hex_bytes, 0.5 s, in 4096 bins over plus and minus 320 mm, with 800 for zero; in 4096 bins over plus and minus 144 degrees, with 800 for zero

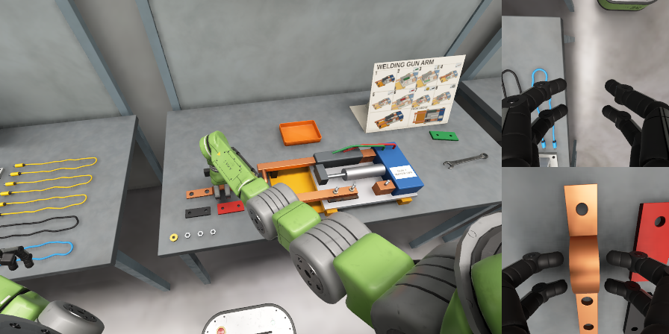R -109 803 471, 0 100 0, 16 0 -99, 44, tips 19 -30 130, 18 30 131, -18 30 131, -18 -30 130. L -567 623 113, 0 100 0, 15 0 -99, 45, tips 18 31 147, 18 -30 147, -18 -30 147, -18 30 147. Base. Head -9 54. Camera 805, 0 81 58, 100 0 0

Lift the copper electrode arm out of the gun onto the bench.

938844682800800800A528008008008008008008008008008008008009C463781F800800800A3A800800800800800800800800800800800800800800800800800
